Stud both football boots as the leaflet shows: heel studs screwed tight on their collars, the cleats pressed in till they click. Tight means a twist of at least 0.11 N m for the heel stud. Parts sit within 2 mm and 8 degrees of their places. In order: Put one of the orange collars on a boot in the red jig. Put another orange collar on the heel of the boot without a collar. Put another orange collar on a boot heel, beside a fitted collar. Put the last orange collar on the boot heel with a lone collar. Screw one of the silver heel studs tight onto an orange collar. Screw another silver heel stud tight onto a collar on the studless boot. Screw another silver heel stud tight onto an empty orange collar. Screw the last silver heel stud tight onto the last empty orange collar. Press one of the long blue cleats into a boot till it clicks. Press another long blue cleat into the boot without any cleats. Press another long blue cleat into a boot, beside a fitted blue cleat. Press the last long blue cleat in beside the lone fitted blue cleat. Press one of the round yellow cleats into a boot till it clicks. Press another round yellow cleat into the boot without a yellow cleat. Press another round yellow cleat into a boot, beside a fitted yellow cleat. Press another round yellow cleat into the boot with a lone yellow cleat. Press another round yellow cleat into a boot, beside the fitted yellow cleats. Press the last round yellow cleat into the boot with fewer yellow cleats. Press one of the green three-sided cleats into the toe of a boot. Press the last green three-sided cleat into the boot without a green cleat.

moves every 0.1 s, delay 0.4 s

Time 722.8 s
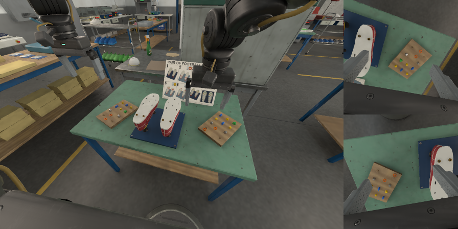C545 R526568329500600500401500517110e562474275 L416554357500600500401500517110e393485298

hold
B500500503
B500500512
B500500524
L498500499 B500500536
B500500547
R498500500 B500500557
L499500499 B500500565
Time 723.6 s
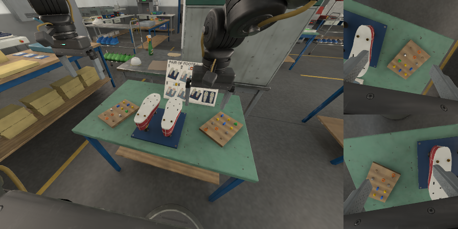C545 R525568329500600500401500517110e562474275 L416554357500600500401500517110e392485298

B500500570
R499499499 L499499499 B500500575
B500500579
B500500580
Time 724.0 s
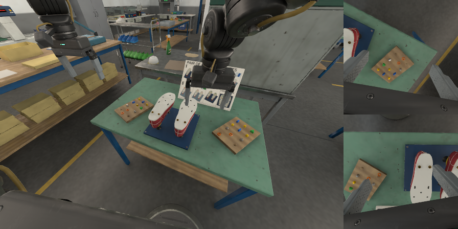C545 R525568329500600500401500517110e562474275 L416555357500600500401500517110e393485298

B500500580
R500500500 B500500576
B500500572
B500500566
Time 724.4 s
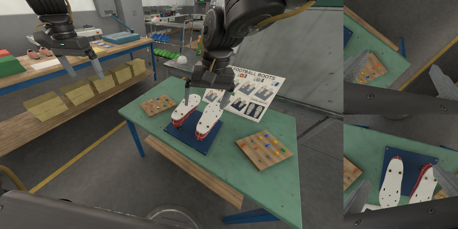C545 R525568329500600500401500517110e562474275 L416554356500600500401500517110e393485298

B500500557
B500500549
L501500500 B500500537
R502500499 L502500500 B500500526
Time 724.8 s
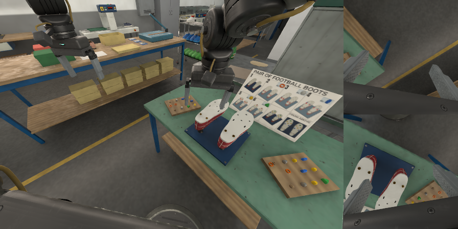C545 R525568329500600500401500517110e562474276 L416554356500600500401500517110e393485298

B500500514
R503500500 L503500501 B504500505
B514500500
L502500502 B529500499
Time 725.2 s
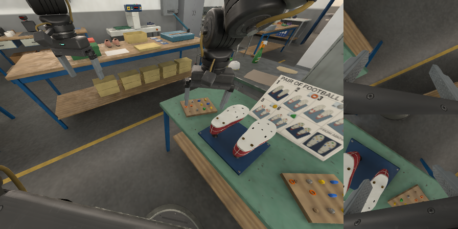C545 R525568329500600500401500517110e562474276 L416555357500600500401500517110e393485298

R501502504 B543500499
B553500500
B558500500
B558500500
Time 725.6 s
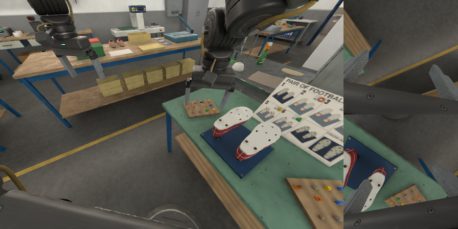C545 R526567330500600501401500517110e562474277 L416554357500600501401500517110e393486300

B553500500
B544500500
B531500500
B516500500
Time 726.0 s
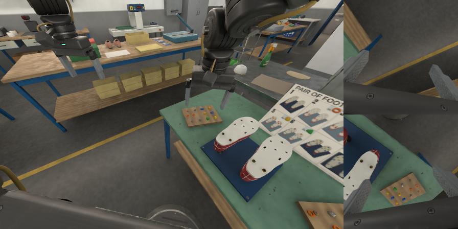C545 R526568329500600500401500517110e562474275 L416555357500600500401500517110e393485297

B504500496
B499500487
B499500475
L502500501 B500500462
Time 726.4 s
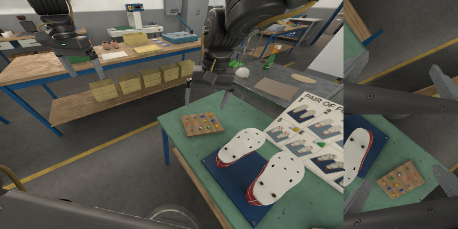C545 R526568329500600499401500517110e562474274 L416555356500600499401500517110e393485296

R503502503 B500500452
L503501503 B500500441
B500500434
L502498498 B500500427
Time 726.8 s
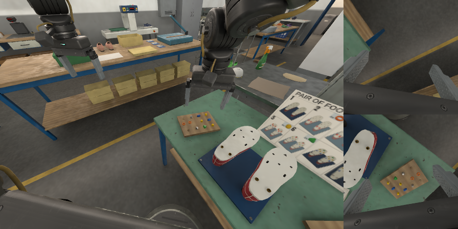C545 R526568329500600500401500517110e563474276 L416554357500600500401500517110e393485299

R502499499 B500500423
B500500421
B500500421
B500500421
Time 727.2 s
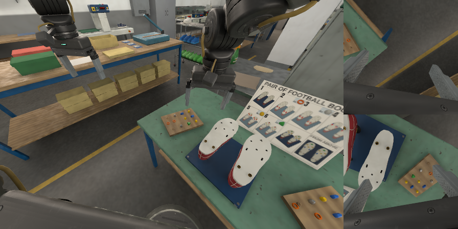C545 R526568329500600500401500517110e562474275 L417554357500600500401500517110e393485298

B500500423
B500500430
B500500437
B500500445
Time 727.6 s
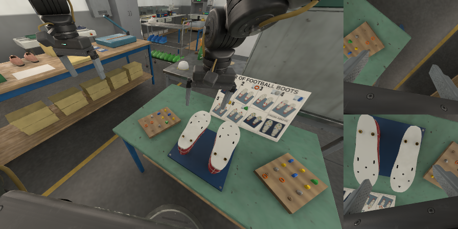C545 R526568329500600500401500517110e563474275 L417555357500600500401500517110e394485298

B500500455
R498500499 L498500499 B500500465
B500500478
B500500489
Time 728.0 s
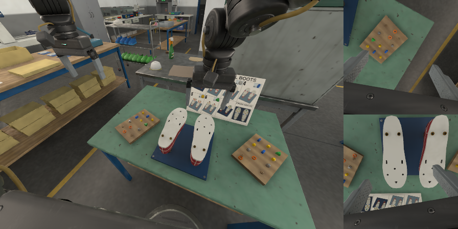C545 R526568329500600500401500517110e562474275 L417554357500600500401500517110e393485298

R498500500 L498500499
hold
hold
hold
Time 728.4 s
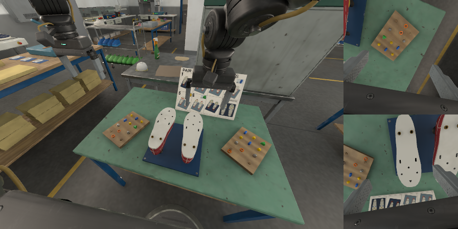C545 R526568329500600500401500517110e562474275 L416554357500600500401500517110e393485298

hold
hold
L499499499
L496498499501500499500
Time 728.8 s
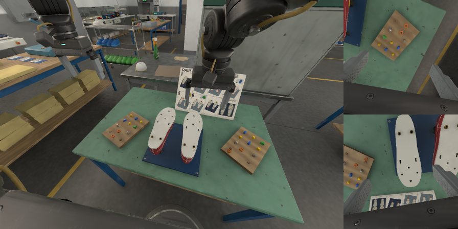C545 R526568329500600500401500517110e562474275 L416555357500600500401500517110e393485298

L493495498
L490493497502499498500
L488491496503499497500
L485490495503499496500e485498483
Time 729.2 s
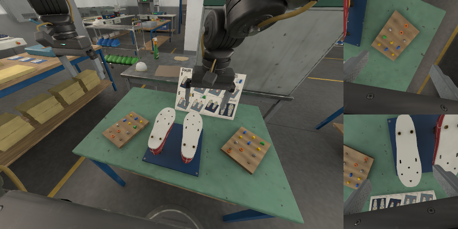C545 R526568329500600500401500517110e562474275 L416554357500600500401500517110e392485298

L482489493504499496500e485497480
L479488491504499496500e482499477
L478487490505499495500e478502475
L476487489505500493500e475503473
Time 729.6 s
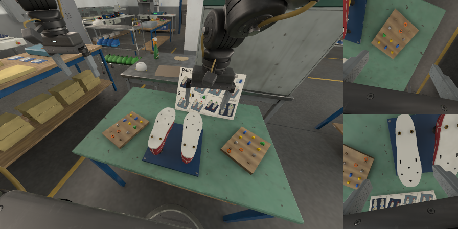C545 R526568329500600500401500517110e562474275 L411551355504600504401503516110e388485293

L475488488506500492500e473506471
L474489486507500492500e472509469
L474490485507500491500e471513467
L475492484507501491500e471515467
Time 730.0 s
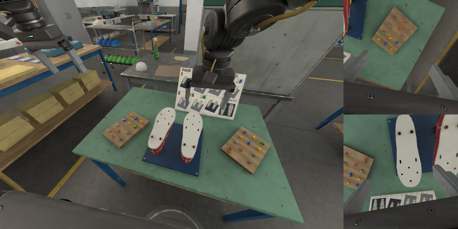C545 R526568329500600500401500517110e562474275 L403546352511599510402510515110e380485284

L477495484508502490500e470519468
L479497484508503489500e469524468
L481500485509505488500e469529469
L484502486510506487500e470533472
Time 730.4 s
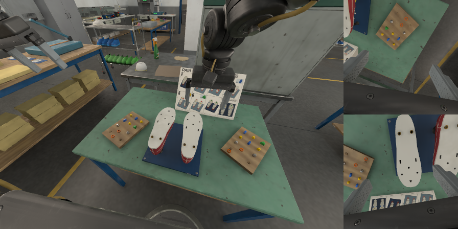C545 R526568329500600500401500517110e562474275 L393542346523595519404520517110e368490271

L489504487510507487500e471537475
L494505489511508486500e473541479
L499507492511510486500e475544485
L505508495512512486500e477547491
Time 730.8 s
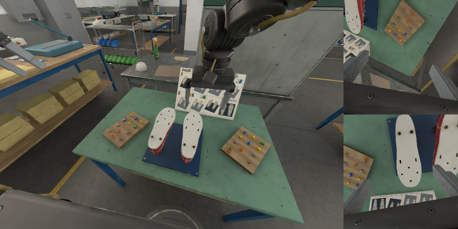C545 R526568329500600500401500517110e562474275 L385542341539587528409532526110e356501259

L510507498513513487500e480548497
L516505500514514487500e483549503
L522504503515516488500e487548510
L527504505516518489500
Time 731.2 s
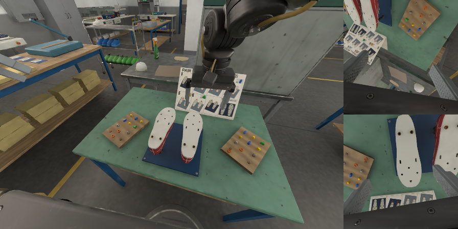C545 R526568329500600500401500517110e562474276 L384545337559573534421543543110e346518253

L531506509517520491500
L534510513519521493500e498541532
L537516517520523496500e503537540
L542522521523525499500e508534547
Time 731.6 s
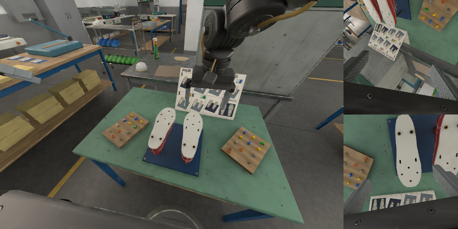C545 R526568329500600500401500517110e562474276 L392546338576555533439544566110e341536256

L544530523524525503500e511525549
L546533523525525506500e515516549
L547535521525526508500e519508550
L545534518524526509500e521500548
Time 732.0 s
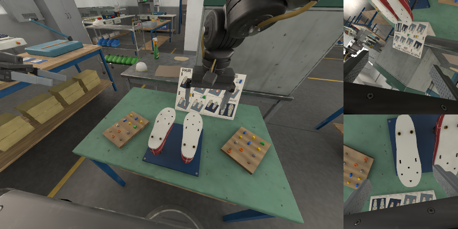C545 R526568329500600500401500517110e563474276 L406552344588543521466526590110e341551271

L544534515524526510500e524497546
L541532513524526511500e525490543
L538530510524526512500e526485539
L533528508524527513500e526479536
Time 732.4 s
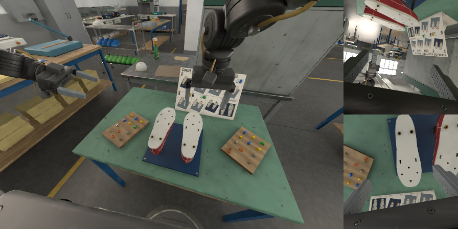C545 R526568329500600500401500517110e562474275 L423565352589546504499492600110e348555290

L527525507523527514500e527476533
L520522506523527514500e529473529
L514519506522527515500e528470525
L508517507520526515500e527467520
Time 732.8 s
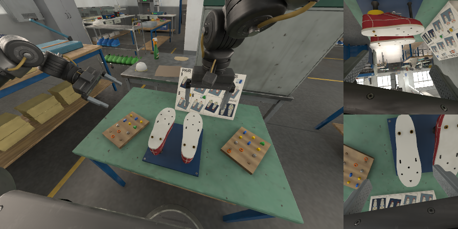C545 R526568329500600500401500517110e562474275 L438577356579560491537465586110e358550305

L502514508519525516500e526466516
L496510508517524516500e525466512
L491506509516523516500e524466509
L487503509514522515500e523466506
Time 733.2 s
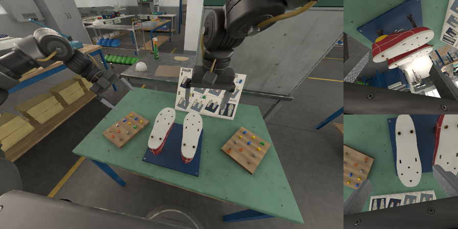C545 R526568329500600500401500517110e562474275 L444585359562577485571454554110e369539316

L484500509513520515500e522467503
L482498509511519515500e521470501
L480495509510517515500e520472500
L480493509508515514500e518474498
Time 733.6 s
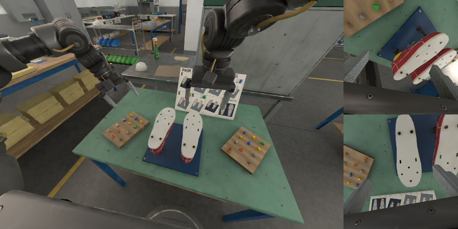C545 R526568329500600500401500517110e562474275 L442588362540591487591463519110e379526319

L480491508507513512500e515476497
L481491507506511511500e513479496
L483491506505510510500e512482496
L485491505504508509500e511485497
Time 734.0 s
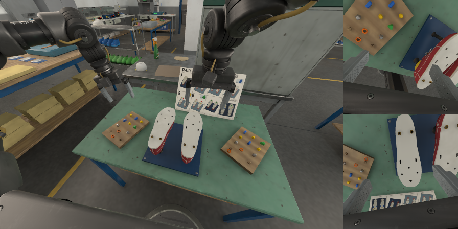C545 R526568329500600500401500517110e562474275 L434587366520598493598480493110e386515319

L488492504503507507500e509487497
L490493503502505505500
L493495502501503504500
hold
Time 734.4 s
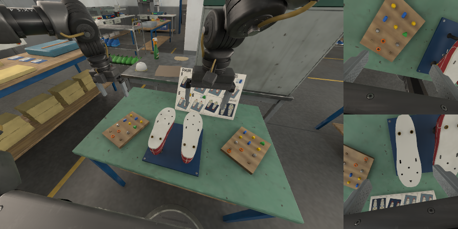C545 R526568329500600500401500517110e562474275 L428583368506600498597494478110e391508318

hold
L500500500
hold
hold
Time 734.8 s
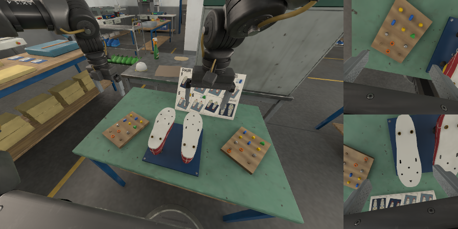C545 R526568329500600500401500517110e562474275 L424581369500600500596500473110e393505317

R504502500500503500460 L500501500501500500460
R509506500500506500460e511504506 L500503500501500500460e500497498
R517509501500512500460e521507510 L501506501501501500460
R524511502500518500471e529511513 L502507501500500500460
R532513503500527500500e536514514 L502510501500500500474
R537515503500534500500e542518515 L502511501
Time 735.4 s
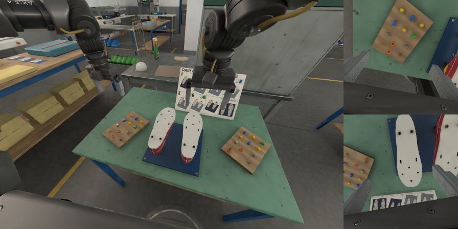C545 R527569329500600500402500520094e564474276 L424582370500600500596500473106e392505317

R540516504500540500500e545521514 L501513501
R540516503500544500500e545523513 L502513502
R540516503500547500500 L502512502
R540516503500550500500 L502512502
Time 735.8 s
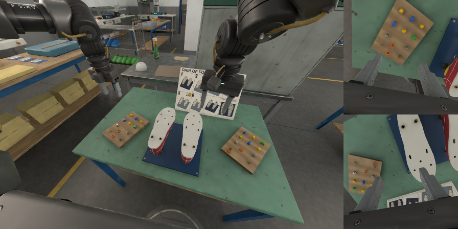C545 R538574330500600500414500551065e577479281 L425585370500600501596500473065e392506318

R540516503500552500500e538524506 L501512501
R540516503500554499500e537525505 L500513501
R539517503500554499500e533523502 L501512502
R539517503500555500500e528519498 L502513502
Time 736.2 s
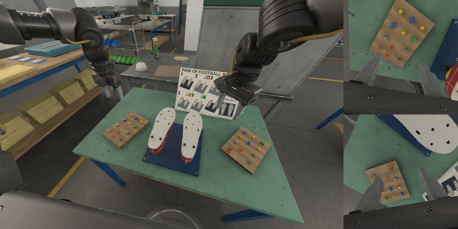C545 R553580331499600500459500591065e593488285 L425590371500600500596500473065e392508319

R539517503500556500500 L501513501
R539517503500555500500 L501512501
R539519503500553500500 L501512501
R539519503500552500500 L501513501
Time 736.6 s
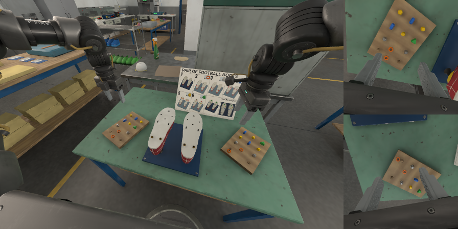C545 R569586333500600500530500595065e607497286 L426595371500600500596500473065e392511321

R539520503500549499500e522519495 L501513502
R537520503500546499500e519517495 L501512501
R535521502500541500500e518518496 L501512501
R533521503500536500500 L501511500
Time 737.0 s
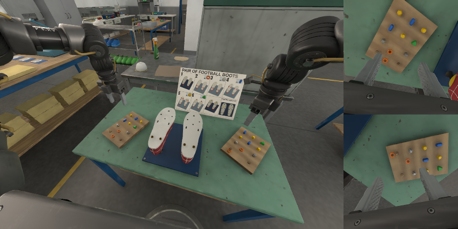C545 R584593334499600500586501552065e617505284 L426600372500600500596500473065e392514323

R528520502500528500500 L501510501
R523517502500521499500 L501508501
R516514501500514499500 L500506501
R510510501500509500500 L500504500
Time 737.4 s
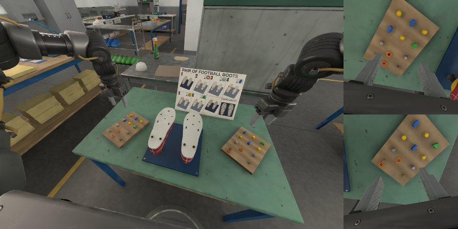C545 R597602335499600500600501498065e625512282 L427605372500600501596500473065e392517324

R505506500501505500500 L499503499
R503503500501503500500
L500501500
hold
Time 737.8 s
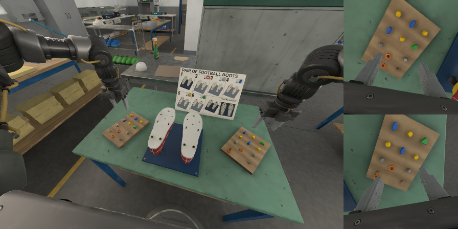C545 R605607335500600500597500476065e628517282 L427608373500600501596500473065e392518325

L500500500
hold
hold
R495499498500500500464 L497501496500500500464
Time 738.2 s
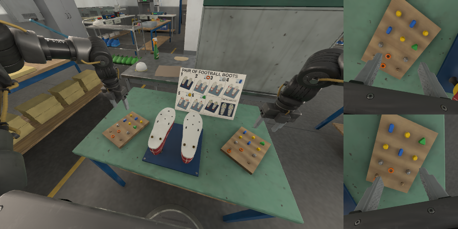C545 R605608335500600500596500473065e629518282 L427608373500600501596500473065e392519325

R490499497 L493504491
R481504494499501500500 L487516485e481514495
R474511491 L482529481e475524495
R466521489500502500500 L479543478e473531495
R462527489500503500500 L480549479e473537495
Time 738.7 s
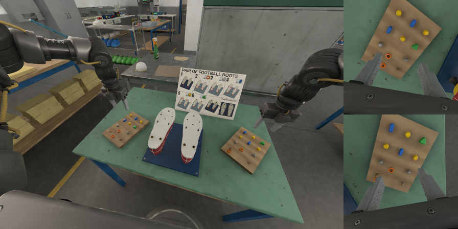C545 R603608335500600500596500473047e628517282 L426609371500600500596500473054e390519324

R462532488500503500500e493523519 L484547482e478536497
R464533488500503500500e492526521 L487541486
R467534489500503500500 L492531491
R470534490500503501500 L496522494e495517500
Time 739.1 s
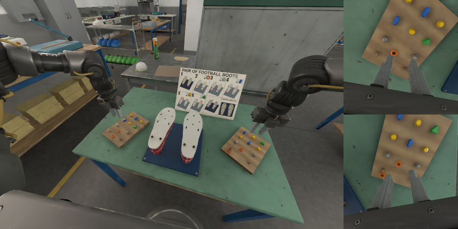C545 R592615331500600500596500471029e626520286 L419623364500600500596500473029e381529322

R475531491500502501500 L498514497e498515501
R481527494 L499508499e499512501
R488521496500501500500 Le499506500
R493516497 L501500500500500500500
